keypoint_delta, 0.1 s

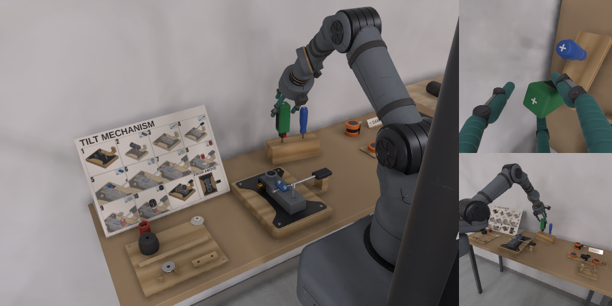R 157 561 1223, -18 77 62, 94 32 -13, 73. Base. Camera 772, -3 52 85, 100 5 0

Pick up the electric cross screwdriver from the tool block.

R499506503501498502501498503
